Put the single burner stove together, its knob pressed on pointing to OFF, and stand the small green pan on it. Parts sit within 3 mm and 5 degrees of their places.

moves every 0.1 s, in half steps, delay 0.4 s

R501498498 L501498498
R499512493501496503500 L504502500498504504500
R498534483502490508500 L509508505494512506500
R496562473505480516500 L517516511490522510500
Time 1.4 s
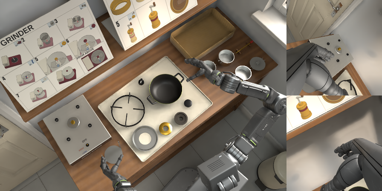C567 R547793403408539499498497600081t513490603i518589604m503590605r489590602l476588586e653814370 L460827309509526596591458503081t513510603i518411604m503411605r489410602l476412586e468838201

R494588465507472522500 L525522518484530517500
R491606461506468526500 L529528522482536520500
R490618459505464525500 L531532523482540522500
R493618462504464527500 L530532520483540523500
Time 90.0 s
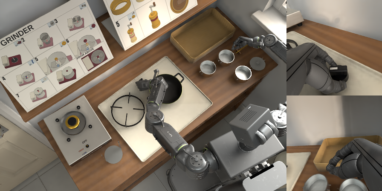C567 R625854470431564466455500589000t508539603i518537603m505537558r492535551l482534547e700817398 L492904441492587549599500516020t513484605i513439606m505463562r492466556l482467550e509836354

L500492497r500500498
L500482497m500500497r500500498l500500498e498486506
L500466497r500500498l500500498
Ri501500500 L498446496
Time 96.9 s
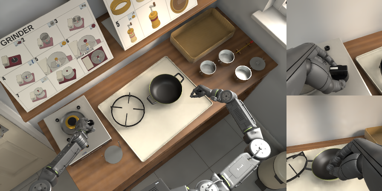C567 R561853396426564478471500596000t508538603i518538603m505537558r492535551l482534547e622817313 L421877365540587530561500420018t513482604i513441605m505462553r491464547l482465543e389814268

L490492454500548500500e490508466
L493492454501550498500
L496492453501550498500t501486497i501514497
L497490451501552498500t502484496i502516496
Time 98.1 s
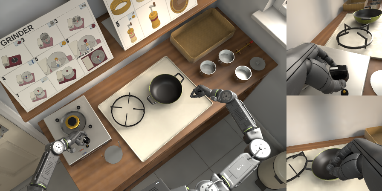C567 R561853396427564478471500596000t508538603i518538603m505537558r492535551l482534547e622817313 L417874340549587489479500402018t513482604i512441605m505462553r491464547l482465543e384815252

L501532498500528500500t500491498i502508498
L501522498500516500500t500489498i501510498
Lt500491498i501509498
Lt501493499i501507499
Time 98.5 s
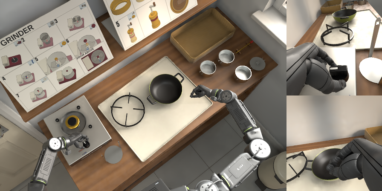C567 R561853396427564478472500596000t508538603i518538603m505537558r492535551l482534547e622817313 L417878337544587476453500412019t513483604i512441605m505462553r491464547l482465543e385818256

hold
Lm500500501
hold
hold
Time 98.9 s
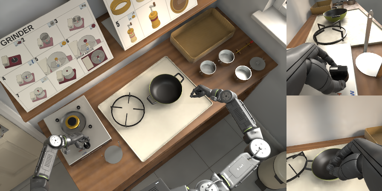C567 R561853396427564478471500596000t508538603i518538603m505537558r492535551l482534547e622817313 L417881337542586472445500417019t513483604i513440605m505462553r491464547l482465543e387820261

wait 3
L500502500
L500506500
L497510501
L496512500
L496512500
L498512499
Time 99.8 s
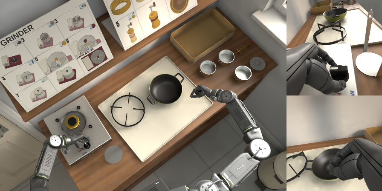C567 R561853396427564478471500596000t508538603i518538603m505537558r492535551l482534547e622817313 L417881337542586472445500417019t513483604i513440605m505462553r491464547l482465543e387820261

L500512500502498501500
L501512498
Rt503500501 L501510498
L501506498500500500500
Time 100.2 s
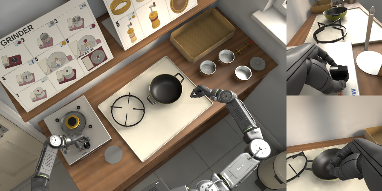C567 R561853396427564478471500596000t508538603i518538603m505537558r492535551l482534547e622817313 L417883337542586472445500416019t513483604i513440605m505462553r491464547l482465543e387821262

Ri499500500 L501502498
Rt502500500
Ri500499500 Lt500490498i500508498
Lt500488498i501510498
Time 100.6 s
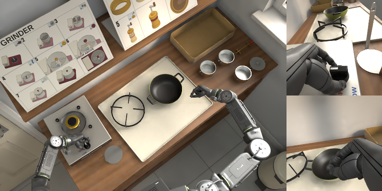C567 R561853396427564478471500596000t508538603i518538603m505537558r492535551l482534547e622817313 L417886337542587473446500416019t513483604i513440605m505462553r491464547l482465543e387822262

Lt500490498i501508498
L499498497t500497500i501503500
Lt500501500i500499500
L501496498t500502500i500498500
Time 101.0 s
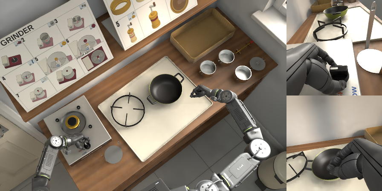C567 R561853396427564478471500596000t508538603i517538603m505537558r492535551l482534547e622817313 L417886337542587473446500416019t513483604i513441605m505462553r491464547l482465543e387822262

L501492498t500502500i500498500
L502476497502500504500t500502500i500498500
L500458493504500505500t500505500i500495500m500500501r500501501l500500501
L495454481506500509500t500504500i500495500m500501504r500502503l500501503
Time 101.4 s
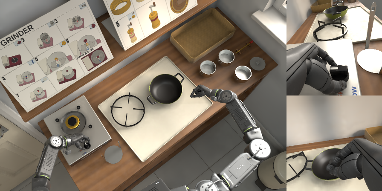C567 R561854396427564478471500596000t508538603i518538603m505537558r492535551l482534547e622817313 L416886337542587473446500416021t513484605i513439605m505462553r491464547l482465543e387822262

L487462467506500509500m500500505r500501505l500501502
L484478460506500509500m500500505l501501504
L485490463505500508500m500500504r500500502l500500503
L489498475m500501504r500500502
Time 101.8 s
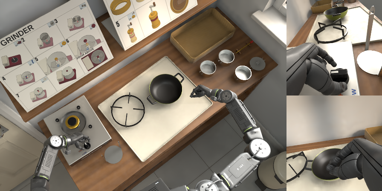C567 R561853396427564478471500596000t508538603i518538603m505537558r492535551l482534547e622817313 L417882337540588474446500416027t513488605i513435605m505462554r492465548l482465544e387820261

L497500486t499500500
Lr500500502l500500501
Lr500500502
hold
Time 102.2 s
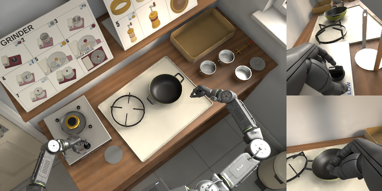C567 R561853396427564478471499596000t508538603i518538603m505537558r492535551l482534547e622817313 L414878331535591477446500416029t513490605i513433605m505463560r492466552l482466548e384817253

hold
L499500497l501501501
L501502498
L500506500
L500510500
L501512498
L499512497
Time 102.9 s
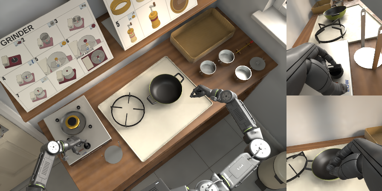C567 R561853396427564478471500596000t508538603i518538603m505537558r492535551l482534547e622817313 L414878331535591477446500416029t512490605i513433605m505463562r492466555l482466549e384817252

L499516497i499499500
L499520497
L499524497
L499526497i498498501
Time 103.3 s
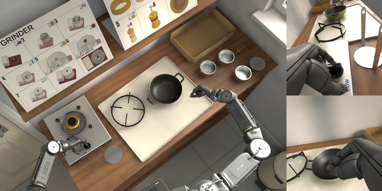C567 R561853396427564478471500596000t508538603i518538603m505537558r492535551l482534547e622817313 L414880331535591477446500416029t512490605i513433605m505463562r492466555l482467550e384817252

L500526496i498497501
Li497496501
hold
Li496495501
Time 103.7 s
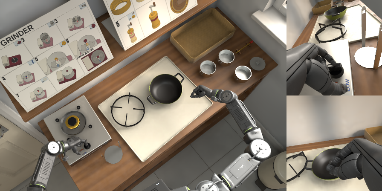C567 R561853396426564479472499596000t508538603i518538603m505537558r492535551l482534547e622817313 L414880331536591479446502416028t512490605i514434605m505463562r492466555l482467550e384818252

Li496494501
hold
R493500500 L499522495t500497500i497500501e501496510
R479506499500504500500t502496501i499503501m500500501r500500501l500499500 L500498496t500491500i498507501
R463514496500506500500t502490502i499511502m500500503r500499502l501499502 L505472503t500488500i499509500
